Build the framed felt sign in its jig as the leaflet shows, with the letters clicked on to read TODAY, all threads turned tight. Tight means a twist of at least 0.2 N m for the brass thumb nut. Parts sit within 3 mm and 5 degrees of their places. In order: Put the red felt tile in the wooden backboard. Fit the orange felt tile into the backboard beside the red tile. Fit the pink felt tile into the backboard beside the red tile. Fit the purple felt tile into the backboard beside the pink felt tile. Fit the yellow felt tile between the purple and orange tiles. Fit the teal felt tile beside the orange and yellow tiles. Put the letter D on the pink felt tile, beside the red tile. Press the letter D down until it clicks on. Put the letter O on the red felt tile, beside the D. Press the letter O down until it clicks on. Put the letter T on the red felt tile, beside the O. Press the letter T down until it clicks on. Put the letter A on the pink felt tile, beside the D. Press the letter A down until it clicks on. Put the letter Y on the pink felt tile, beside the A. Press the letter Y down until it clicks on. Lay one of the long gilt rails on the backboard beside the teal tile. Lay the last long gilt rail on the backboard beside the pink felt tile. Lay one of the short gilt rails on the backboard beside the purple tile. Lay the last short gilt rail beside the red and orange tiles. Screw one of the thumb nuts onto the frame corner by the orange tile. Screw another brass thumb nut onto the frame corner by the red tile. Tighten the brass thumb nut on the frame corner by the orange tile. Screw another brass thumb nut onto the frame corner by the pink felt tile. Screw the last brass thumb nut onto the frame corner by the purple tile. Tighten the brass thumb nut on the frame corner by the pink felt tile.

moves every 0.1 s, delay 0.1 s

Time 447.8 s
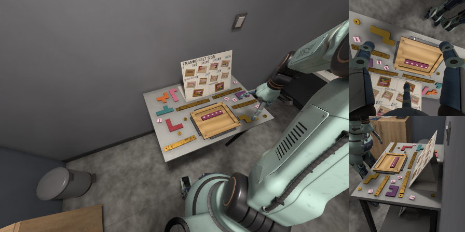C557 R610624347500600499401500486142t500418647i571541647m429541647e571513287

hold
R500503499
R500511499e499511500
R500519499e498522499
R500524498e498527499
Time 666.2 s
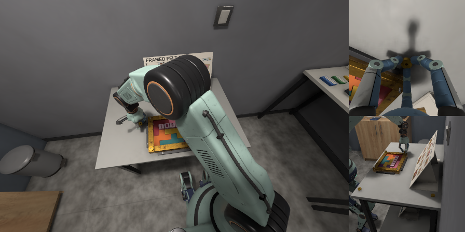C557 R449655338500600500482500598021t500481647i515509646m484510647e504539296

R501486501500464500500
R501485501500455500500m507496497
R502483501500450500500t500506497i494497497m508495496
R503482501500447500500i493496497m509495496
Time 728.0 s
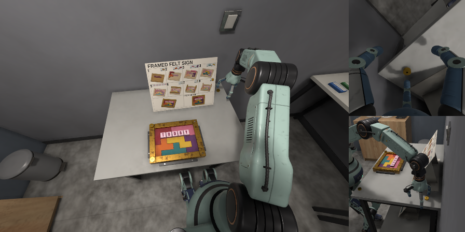C557 R597651403500600500408500460110t500439647i555532646m445532646e574559324

R499495501500498500500t500502500i489494500m511493500
R499495501500496500500t500502500i489494500m511493500
R498495501500495500500t500505500i490494500m511494500
R497495502500494499500t500508500i490494500m511494500
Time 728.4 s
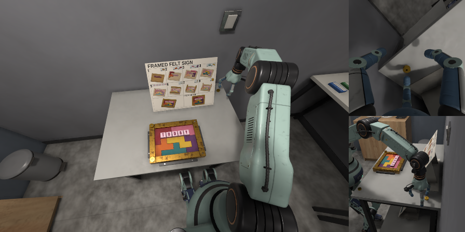C557 R596649403500600500410500456087t500444647i542525646m458524646e574558324

R495496503500494499500t500509500i490494500m510494500
R494496504500494500500t500510500i490494500m510494500
R493497505500495500500t500512500i490494500m510494500
R492499505500495500500t500512500i491495500m509495500
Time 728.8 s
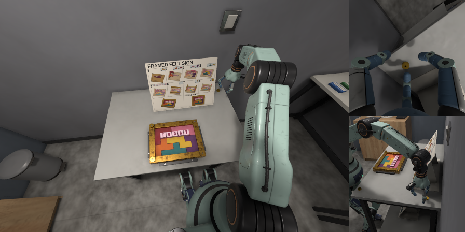C557 R594647405500600500414501448061t500455647i530518647m470517646e573558324

R491499506500495500500t500512500i496497500m504498500
R492499506500496500500t500512500i497498500m503498500
R493500505500496500500t500503499i496497499m505497499
R493501505t500504500i499499500m501499500
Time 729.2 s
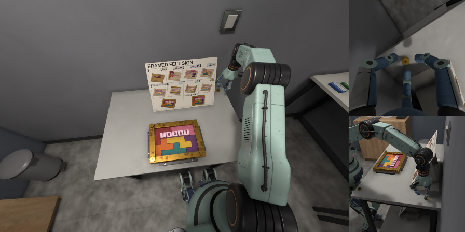C557 R591646407501600500418501442041t500470647i524514647m476514646e571560325

R493502505500498500500t500503499i497498499m503498499
R493502505t500507499i494497498m506497498
R494502504t500501500i499499500m501500500
R495502503t500500501i503502501m497502501
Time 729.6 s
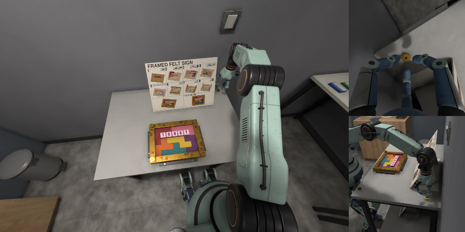C557 R588647409501600500420501440030t500475646i519511645m481511645e570563327

R496504502
R498505502
R499504501
R499503501500499500500
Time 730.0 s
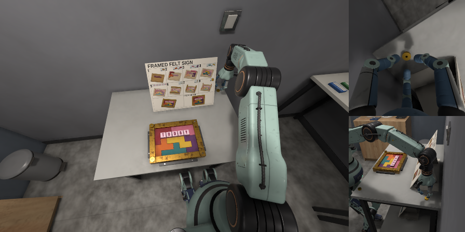C557 R586649410501600500420501440037t500474647i523513646m478513646e569565327

R500503500
R500503500
hold
hold
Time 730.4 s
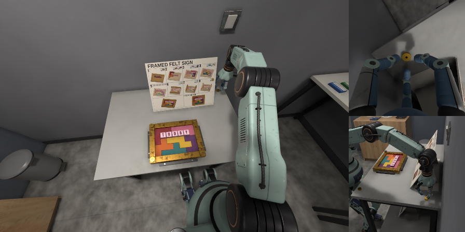C557 R586650410501600500420501440037t500474647i523513646m477513646e569566328

hold
R500505500
R500510500
R500513501
R500514501
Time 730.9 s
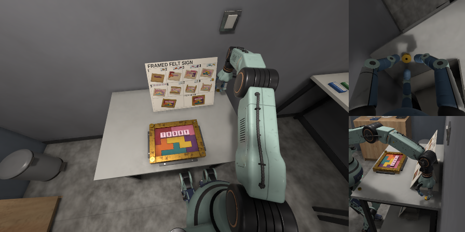C557 R586653411501600500420501440037t500474647i523513646m477513646e569567328

R500513500
R500510500
R500506500
hold
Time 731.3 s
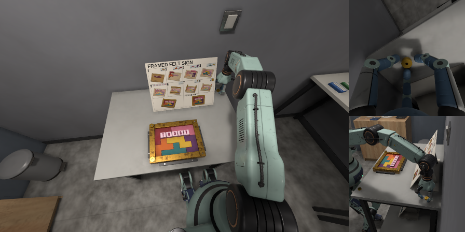C557 R586658411501600500420500440037t500474647i523513646m477513646e569570329

hold
hold
Rt500512500i490494500m510494500
hold
Rt500502499i497498499m502499499
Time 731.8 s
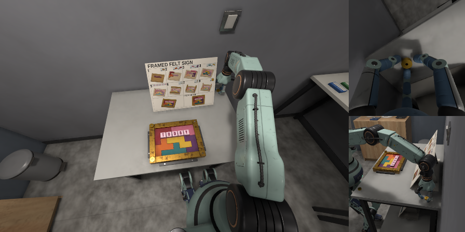C557 R586658411501600500420501440023t500482647i517510647m483510647e569570329

Rt500503497i496498497m505497497
Rt500504497i495498497
hold
R500495500m505496498
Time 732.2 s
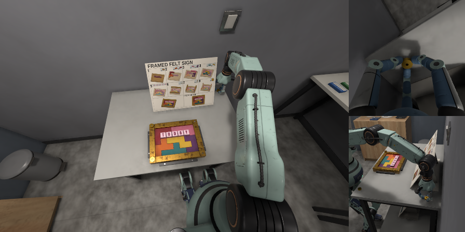C557 R586658411501600500420501440023t500482646i517510646m483510646e569570329

R500486500t500504499i495497498m506496498
R501474496
R502462489m506496497
R504459477500498501500t500505498i494497498
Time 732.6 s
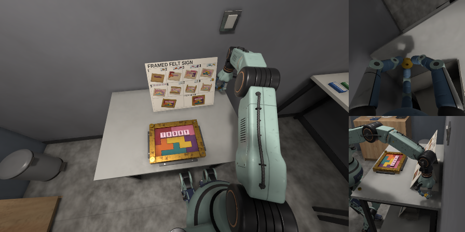C557 R586647408501600500420501440022t500482646i517509646m483510646e569561326

R507463462500494501500m507496497
R508472451499491500500i493497497
R507482444499488499500t500506498m507495497
R504490440499485499500
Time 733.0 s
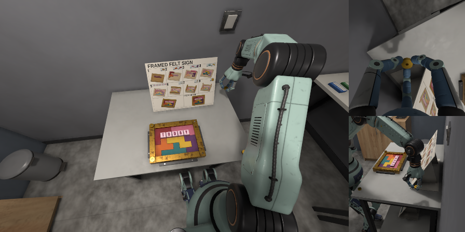C557 R589635388500600501429501430022t500482646i517509646m483510646e568536311

R499496440499485500500
R493499440499485500500
R484500442499485500500
R473500447499484500500
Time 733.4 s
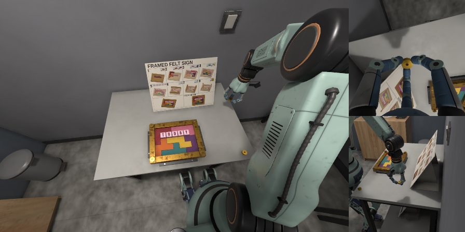C557 R586634363500600501446501416022t500482646i516509646m483510646e564519295

R462500456499484500500
R453500464498485500500
R447500473498485500500
R443501480499485500500
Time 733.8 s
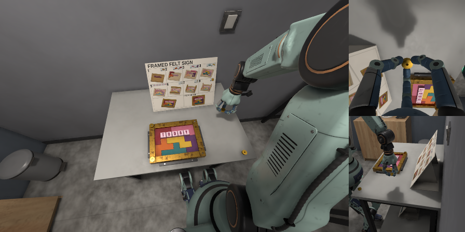C557 R567633346500600500468501405022t500482646i516509646m483510646e556511283

R440502485500485501500
R442504489499485501500
R446506493499486501500
R456509496500489501500m508495496
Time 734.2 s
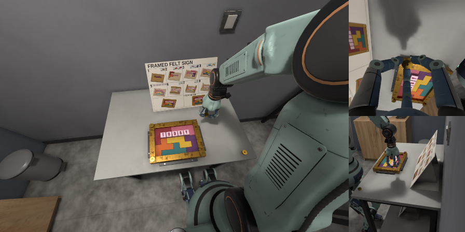C557 R545635341501600500487500401022t500482646i516509646m483510646e550510280

R470512497500493501500
R483511499500496501500
R494508501
R499506500
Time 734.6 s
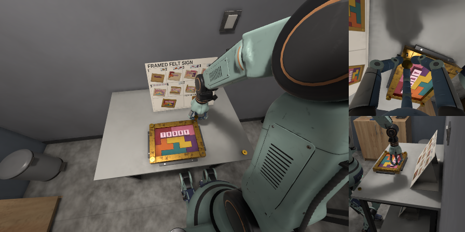C557 R533639340500600500497500400022t500482646i516509646m483509646e546511282

R500503500
R500501500
hold
hold
R500505500
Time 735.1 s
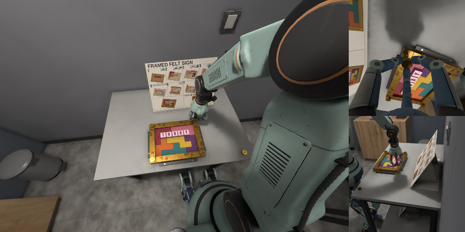C557 R533640340500600500497500400022t500482646i516509646m483509646e546512284

R500510500
R500513500
R500513500
R500511499
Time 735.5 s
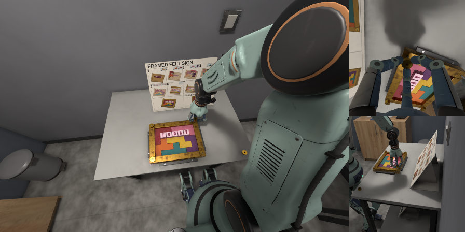C557 R533645340500600500497500400022t500482646i516509646m483509646e546514286

R500507500
R500503500
hold
R500500500
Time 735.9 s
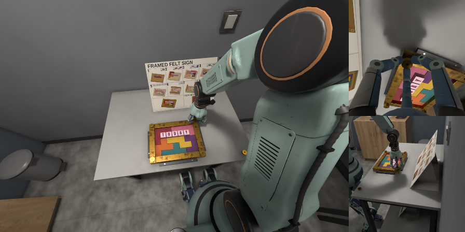C557 R533648340500600500497500400022t500482646i516509646m483509646e545515289

hold
R500501500500501500500t500506497i493496497m510495495
R500503500500506500500t500507497i492495497m511494495
R500505500500514500500i491495496
R500503500500531500500
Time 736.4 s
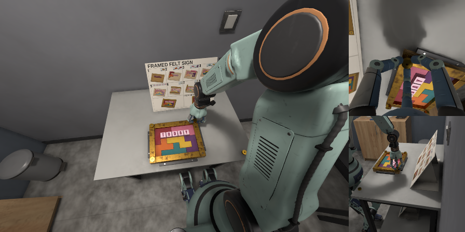C557 R533648340500600500490500401021t500483646i517509646m484510646e545515289

R500502500499549500500m509493495
R500502500499557501500
R500502500500558501500i489497496m508492495
R500502500500559500500
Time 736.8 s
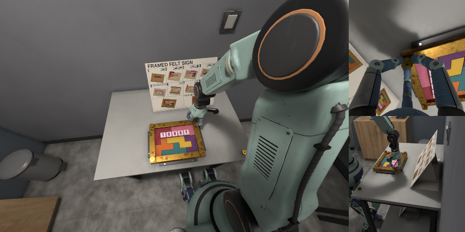C557 R533649340500600500420500440021t500483646i517508646m485510645e545516289

R500502501500559500500
R500502501500558501500
R500502500500558501500
R499502501499559501500
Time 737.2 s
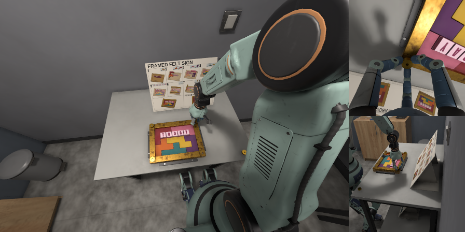C557 R533649340500600500401500514021t500482646i517509646m485510645e545516290

R499502501499558501500
R500502501500559500500
R500501501500559500500i489498496m507493497
R500501501500558501500
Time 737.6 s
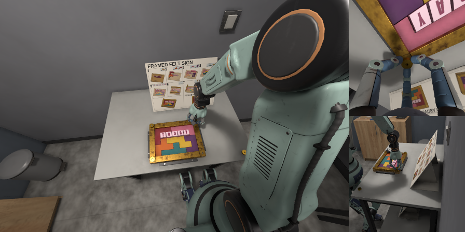C557 R533649340500600500447500585021t500482646i517508646m485509645e545516290

R500502501500559501500
R500502501500559500500
R500502501500559500500
R500502501500558501500
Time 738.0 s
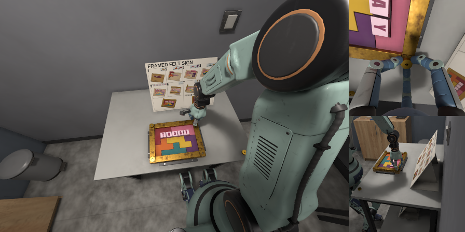C557 R533649340500600500542500591021t500482646i516509646m484509646e545516290

R500501501500559501500
R500501501500558500500
R500502501500558500500t500509496i491497496m509493495
R500502501500558500500
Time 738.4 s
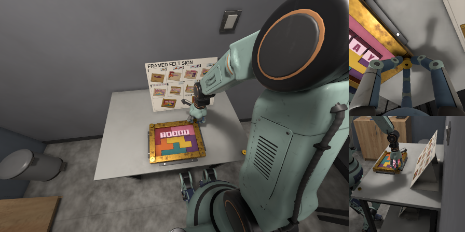C557 R533649340500600500593500536021t500482646i515509646m483509646e545516290

R500501501500560501500
R500501500500558501500
R500501500500558500500
R500501500500559500500
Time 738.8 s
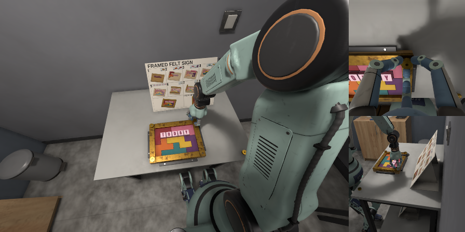C557 R533649340500600500580500441021t500482646i516510646m483509646e545516290

R500501500500554500500t500507497i492495496
R500501501500534500500
R500501501500512500500
hold
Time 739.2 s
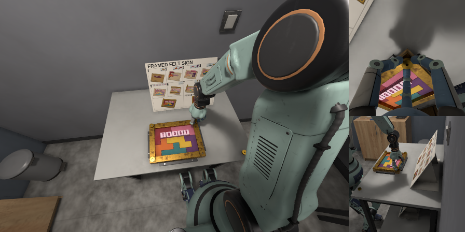C557 R533649340500600500541500409021t500482646i516509646m483509646e545516290

hold
R500501500500494500500t500506498i493497497m507495497
R500500500500489500500t500502499i498499499m502498499
R500500500500487500500t500499500i501500500m499501500
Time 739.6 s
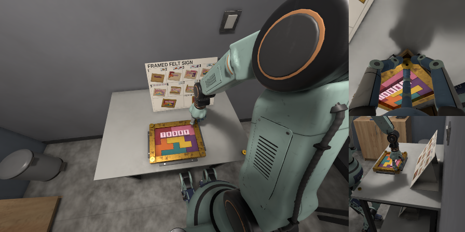C557 R533649340500600500545500411021t500482646i516509646m483509646e545516290

R500499500500485500500t500497500i503501500m498502500
R500499500500474500500
R500499499500461500500
R500499499500451500500t500498500
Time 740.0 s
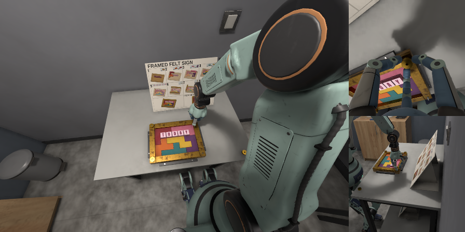C557 R533648340500600500573500431027t500479646i519510646m481511646e545516289

R500499500501446500500i501501500m499501500
R500500501501442499500t500498500
R500500500500441499500
R500500500500441500500
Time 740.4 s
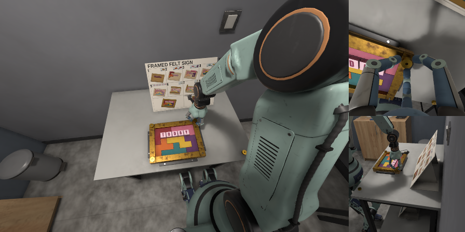C557 R533648339500600500598500519030t500477646i520511646m480512646e545515289

R500500500500441500500
R500500500500441500500
R500500500500442500500
R500500500500441499500
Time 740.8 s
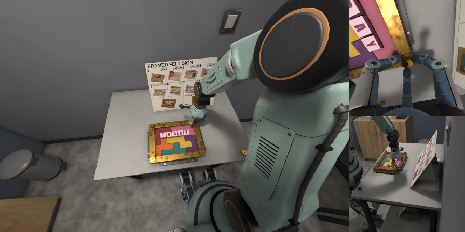C557 R533648339500600500556500583030t500477646i520511646m480512646e545515289

R500500500500441499500
R500500500500441500500
R500500500500441500500
R500500500500440500500
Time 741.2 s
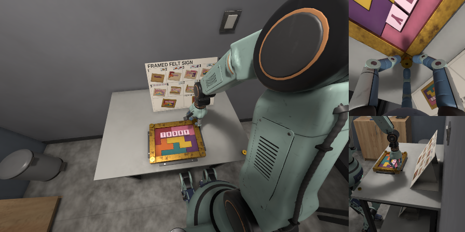C557 R533648339500600500460500592030t500477646i520511646m480512646e545515289

R500500500500441500500
R500500500501442499500
R500500500501440499500
R500500500500441500500
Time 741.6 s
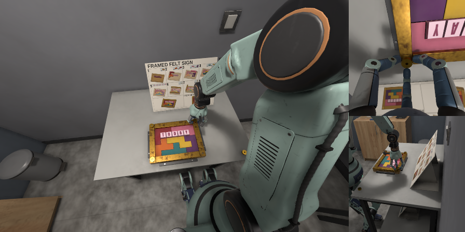C557 R533648339500600500407500536030t500477646i520511646m480512646e545515289

R500500500500442500500
R500500500500442499500
R500500500501442499500
R500500500500442500500
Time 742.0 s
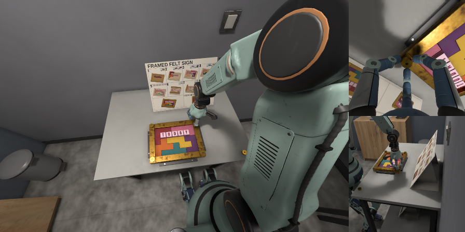C557 R533648339500600500413500450030t500477646i520511646m480512646e545515289

R500500500500441500500
R500501500501441499500
R500501500501444499500
R500500500500465500500
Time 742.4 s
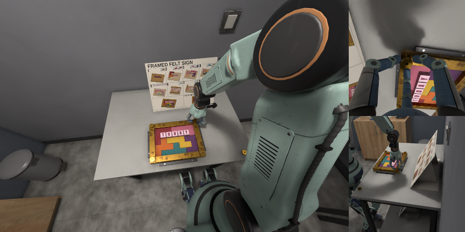C557 R533648339500600500485500401030t500477646i520511646m480512646e545515289

hold
hold
hold
R500500500500506500500t500504500i497498500m503498500
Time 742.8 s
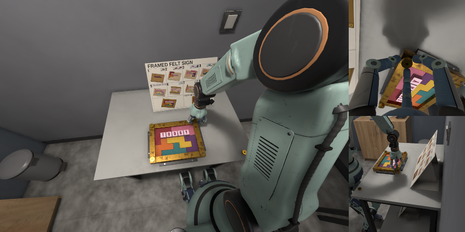C557 R533648339500600500504500400030t500477646i520511646m480512646e545515289

R500500500500511500500
R500500500500513500500t500504500i497498500m503498500
R500500500500515500500t500504500i496498500m504498500
R500500500500526500500t500499500i500501500m504498500
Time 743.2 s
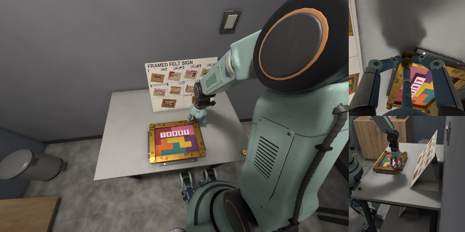C557 R533648339500600500488500401024t500480646i518510646m483510646e545515289

R500500500500538500500t500501499i498500499m501499499
R500500500500549500500t500505498i494497497m505496497
R500500500500556501500t500509496i490494495m508493495
R500500500500559501500t500509496i490494495m509492495
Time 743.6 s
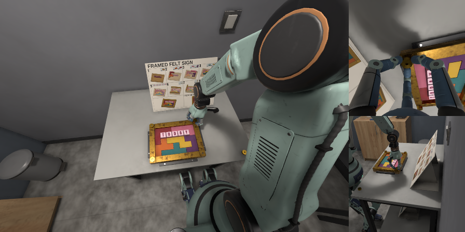C557 R533648339500600500433500426022t500481646i517509646m484510646e545515289

R500500500499560501500
R500500500499559500500t500508497
R500500500500559500500
R500500500500559500500
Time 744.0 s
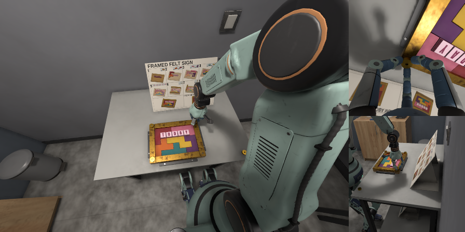C557 R533649339500600500400500507021t500482646i516509646m484510646e545516289

R500500500500559501500
R500500500500560501500
R500500500500558501500
R500500500500559501500
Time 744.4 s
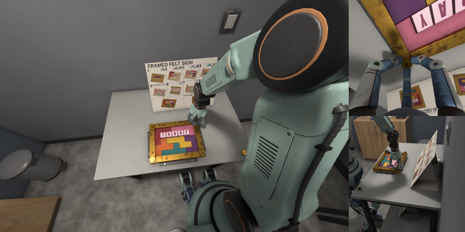C557 R533649339500600500443500582021t500482646i516509646m484510646e545515289

R500500500499559501500
R500500500499558500500
R500500500500559500500
R500500500500559500500
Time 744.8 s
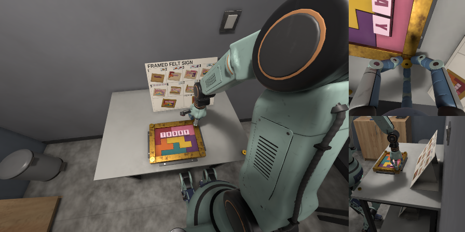C557 R533649339500600500539500592021t500482646i516509646m484510646e545516289

R500500500500560501500
R500500500500560501500
R500500500500558500500
R500500500500559500500
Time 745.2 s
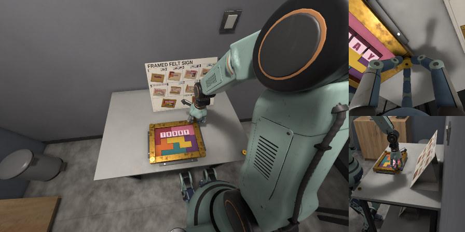C557 R533649339500600500593500536021t500482646i516509646m484510646e545516289

R500500500500558500500
R500500500500559500500
R500500500500559501500
R500500500500559501500
